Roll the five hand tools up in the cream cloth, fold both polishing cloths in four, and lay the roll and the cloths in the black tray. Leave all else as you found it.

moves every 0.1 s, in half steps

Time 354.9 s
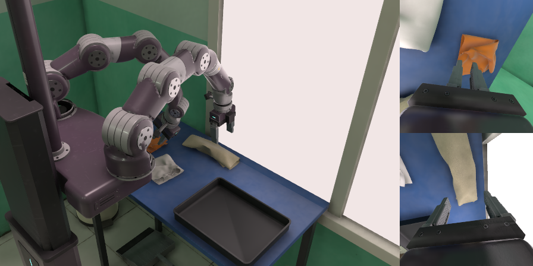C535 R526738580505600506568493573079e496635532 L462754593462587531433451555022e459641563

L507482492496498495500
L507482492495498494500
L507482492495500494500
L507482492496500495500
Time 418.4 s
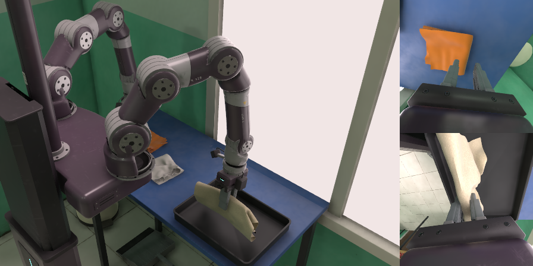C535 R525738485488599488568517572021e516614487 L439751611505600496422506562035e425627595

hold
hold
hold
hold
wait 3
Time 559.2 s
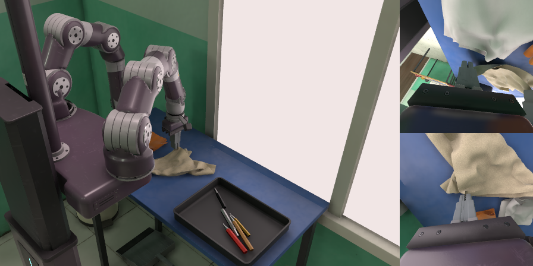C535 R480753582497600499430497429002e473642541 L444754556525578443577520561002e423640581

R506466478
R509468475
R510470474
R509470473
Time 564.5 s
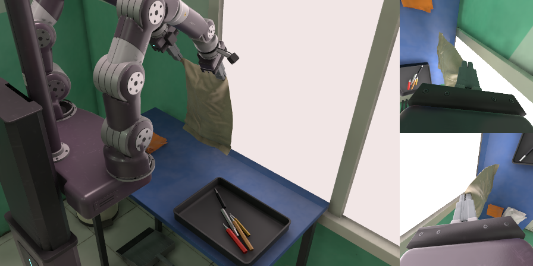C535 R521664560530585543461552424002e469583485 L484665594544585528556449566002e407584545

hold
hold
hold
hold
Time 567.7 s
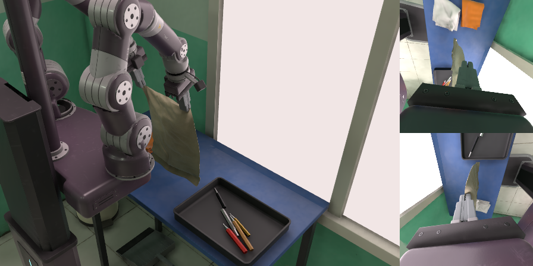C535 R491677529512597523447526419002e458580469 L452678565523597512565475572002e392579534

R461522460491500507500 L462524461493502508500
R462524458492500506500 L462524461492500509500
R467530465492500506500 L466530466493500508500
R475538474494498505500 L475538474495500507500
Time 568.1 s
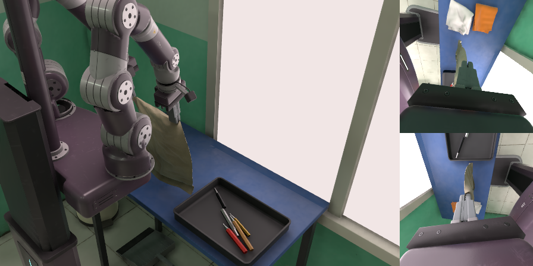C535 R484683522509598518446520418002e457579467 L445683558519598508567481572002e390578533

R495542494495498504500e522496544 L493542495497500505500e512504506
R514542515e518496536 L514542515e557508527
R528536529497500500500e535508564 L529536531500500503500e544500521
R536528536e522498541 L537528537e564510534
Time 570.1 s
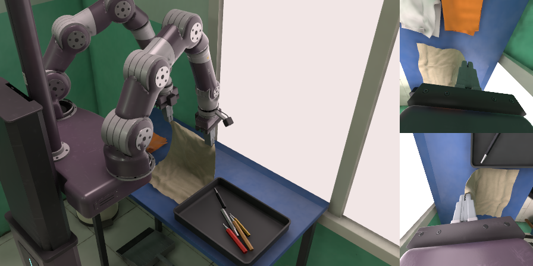C535 R513725550506599509446511416002e491607517 L474725586509599506568490572002e439608565

R525538526500500500500 L527538527500500500500
R525540526498500501500 L525538526500500500500
R525540526 L524540524
R524540524498500501500 L527540525498498501500
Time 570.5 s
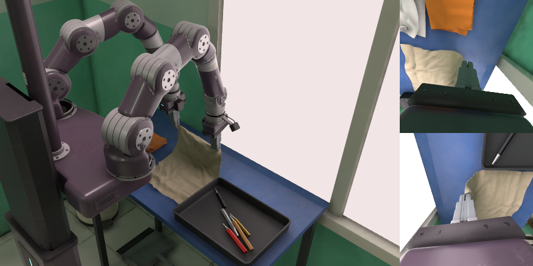C535 R519735557504600507446509416002e496617522 L481736593508600505568491573002e445618569

R524540524 L527540525
R527540525 L525540526501500502500
R527540525499500498500 L525540526
R524540524497500500500 L525538526500500500500
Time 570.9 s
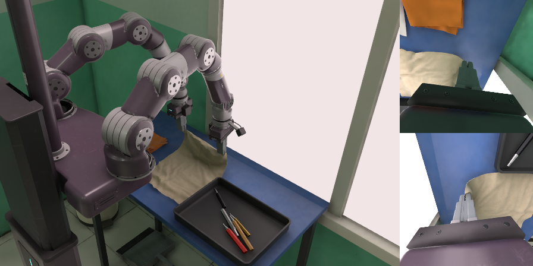C535 R525744562504600506446507416002e500628527 L487745598506600504568493573002e449629573

R525540526 L524540524498500501500
R525540526500500500500 L525540526
R525538526498500501500 L527538527500500500500
R525538526 L527536527498500501500
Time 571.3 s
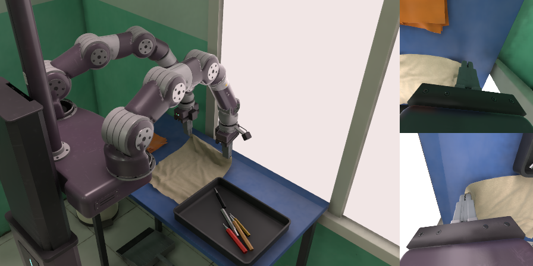C535 R531753568502600504446505416002e503641530 L493754604504600503568495573002e452642577

R527536527500500500500 L528536526
R525532526500500500500 L527532525501500502500
R518522519 L518522519
R510512510500500500500 L509512511
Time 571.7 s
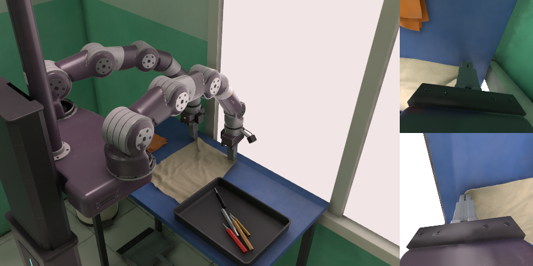C535 R536760574502600503446504416002e505654531 L498761609503600502568496573002e454656578

R504504505 L504504505
hold
hold
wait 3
R497496500 L499496498
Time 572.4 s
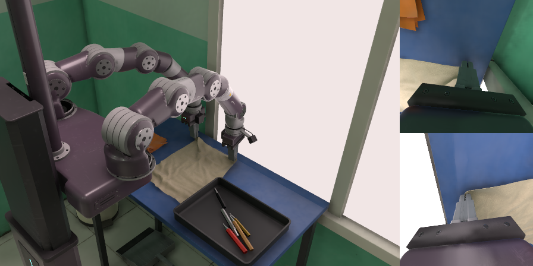C535 R537761574502600503446504416002e505656531 L499761610503600503568496573002e454657579

hold
hold
R499498498
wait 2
R499498498
R500500497502502499510 L497500500499500498510
R500502497503502498506 L498502501500500497506
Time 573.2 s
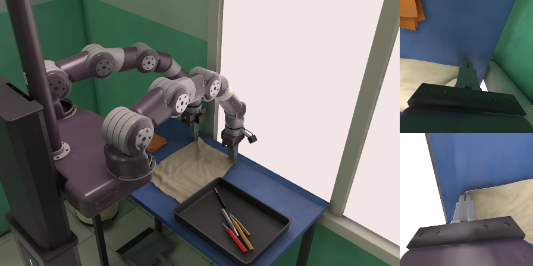C535 R537761574502600504446504416005e505656531 L499761610504600503568496573010e453657579

R502502499505500496505 L498504501502500496500
R503504498505500496500 L498504501503500495505
R503504498503502495510 L498504501503498495514
R504500499503500495500 L501500504503498495500
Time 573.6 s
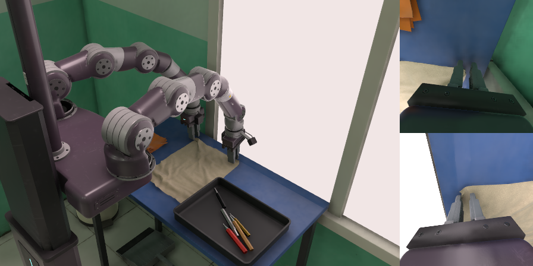C535 R538762574505600507445508417019e505655531 L499763611507600504568492573019e453657579

R505498503505500496503 L502500506503500495503
R504498502503500498500
R503498500503500498500 L500498500502500499500
L500498500502500499500
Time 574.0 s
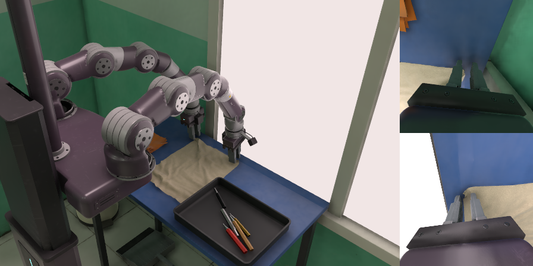C535 R539762575507599509446511417022e505655531 L499763612509599506568489573022e453657579

hold
hold
hold
R497490500 L496486498
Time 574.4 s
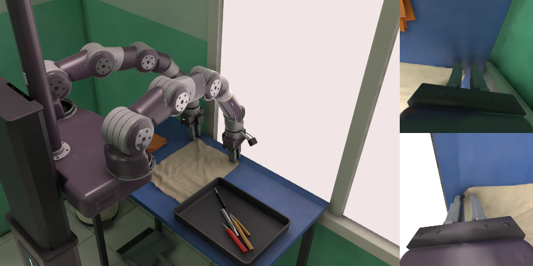C535 R539762575507599510446512417022e505655531 L499763612510599506568489573022e453657579

R496480498 L496474498502500499500
R496462495502500499500 L493454498
R495450491 L486442498502500499500
R495446481500504500500 L471440505
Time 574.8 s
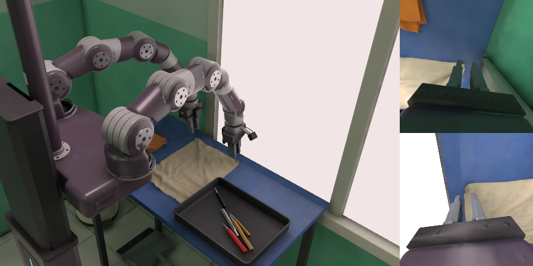C535 R538753573508599510445513417022e505647530 L497753612511599508567487573022e452647579

R494450469498508501503 L456446512
R494458457498512504500 L444454513500500503500
R492466448497514505500 L440458517
R492470445494516505500 L436462519499500506500
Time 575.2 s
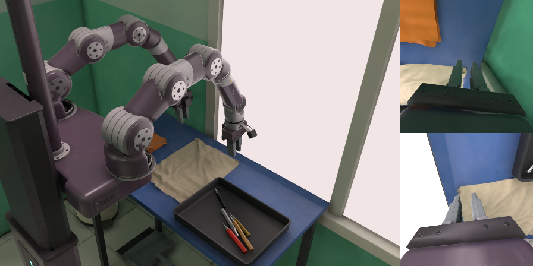C535 R537745564507599508438511423025e505635526 L486743615510599508568487573022e446634581

R494470444494516505500 L436464519
R494472444495516507500 L435464518498500504500
R493472442495516507503 L436462519498500504500
R493472442494516505500 L436462519498500504500
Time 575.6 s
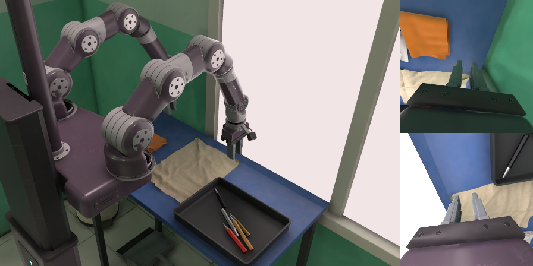C535 R536740553504600505430506429028e506626520 L474736619508599507568489573022e438625584

R494472444494516505500 L436464519499500506503
R492472445494514505500 L438464518499500506500
R493474449495514504500 L444466516498500504500
R495480461495510504500 L457474513
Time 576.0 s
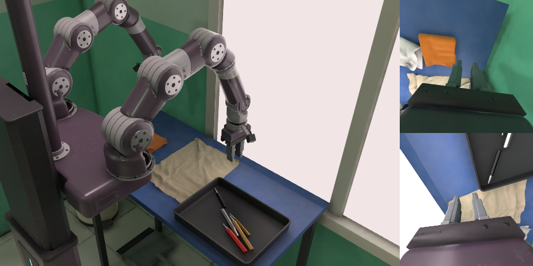C535 R535734541501600501421502438028e506619515 L460728624505600506568492573025e430617586

R497488474497506502500 L471484508500500503500
R499494488498504501500 L487492503
hold
hold
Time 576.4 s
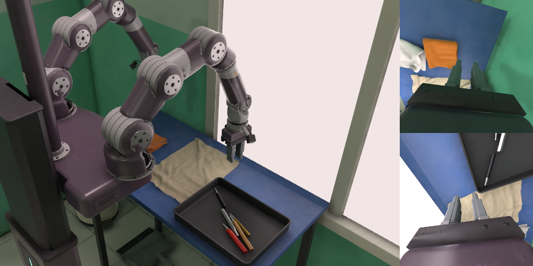C535 R535733539500600500420500440028e507617513 L458727624504600506568493573025e428616586

hold
hold
hold
R499500486
R502502470
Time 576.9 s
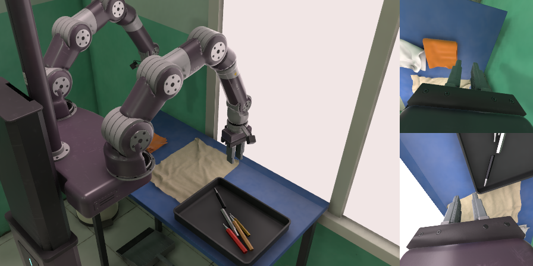C535 R535733537500600500420500440028e507617513 L458727624504600506568493573025e428616586

R504506446500502500500
R503510426501504502497
R507510415500506500500
R507510411500506500500
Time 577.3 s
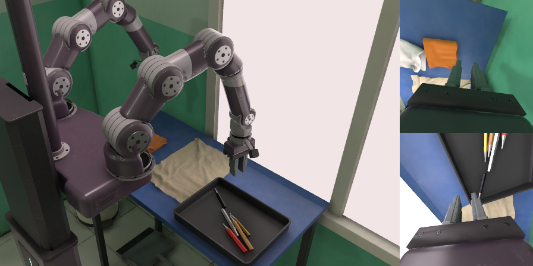C535 R536735521500600501418500443025e511616505 L458727624504600506568493573025e428616586

R505512412500504500500
R505516412497504500500
R501520413497506500500
R498524413500506500500
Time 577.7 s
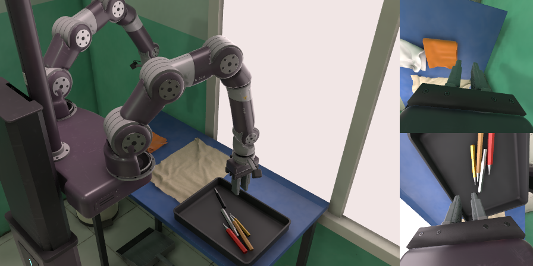C535 R537740502500600501416500446025e516616494 L458727624504600506568493573025e428616586

R495528415500506500497
R493532417497506500500
R492534418497506500500 L497498500
R492534418499506498500
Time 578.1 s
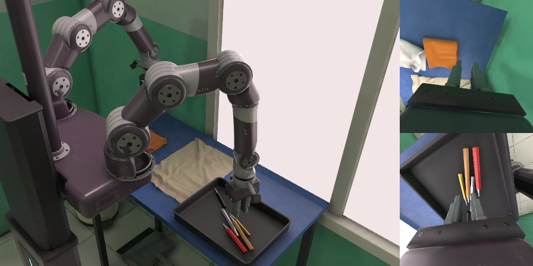C535 R536747484499600500414500450022e522621483 L457727624504600506568493573025e428616586

R491534421499506498500
R492532428500504500500
R495522445500504500500
R499512466
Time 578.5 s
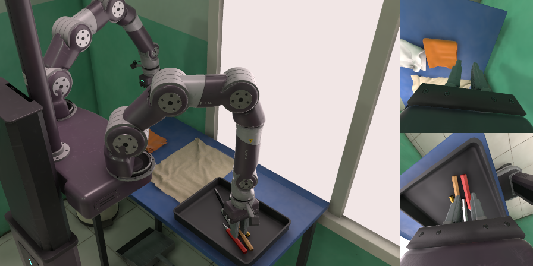C535 R535753471499600500412499453022e526627471 L458727624504600506568493573025e428616586

R499504486
R499500496
hold
hold
hold
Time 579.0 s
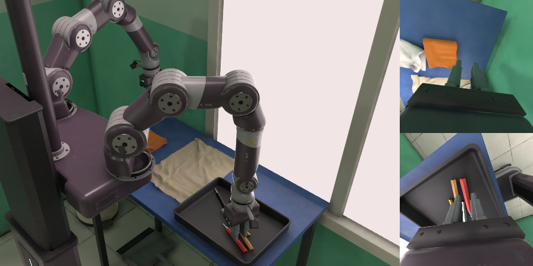C535 R535754469499600500412499453022e526627469 L458727624504600506568493573025e428616586

R497502500
R497506500
R498508501e494510502 Le501502502
R498508501
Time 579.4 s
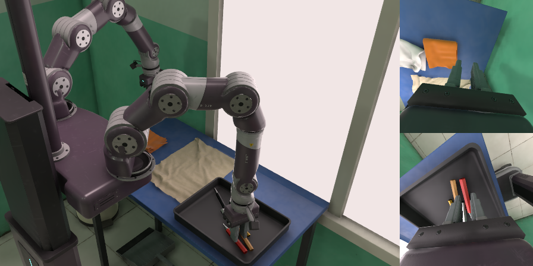C535 R535755469499600500412499453022e526629469 L458727624504600506568493573025e428616586

R497508502
R498508501500500500500
R497510500
R497510500
